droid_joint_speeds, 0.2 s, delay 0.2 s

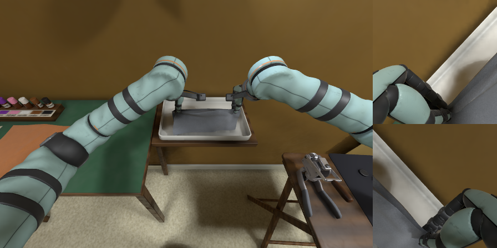R joints 78 58 -51 107 83 -100 93, 602 -169 107, -1 0 -100, 100 0 -1, 2, tips 12 27 105, 17 40 105, 7 42 106. L joints 78 26 -40 95 75 -125 103, 602 27 107, -1 0 -100, -100 0 1, 0, tips 13 -27 104, 16 -38 104, 5 -38 106. Torso joints 145. Base. Head 0 34. Camera 218 -1 469, 65 0 -76, 0 -100 0

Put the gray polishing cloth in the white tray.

[-0.02, -0.20, -0.02, -0.41, -0.21, 0.24, -0.30, 1.00, 0.000, 0.000, 0.000, 0.000, 0.000, 0.000, 0.000, 0.000, 0.000, 0.02, -0.07, -0.04, -0.40, -0.30, 0.46, -0.39, 1.00, 0.000, 0.000, 0.000, 0.000, 0.000, 0.000, 0.000, 0.000, 0.000, 0.000, 0.000, 0.000, 0.00, 0.00, 0.00]
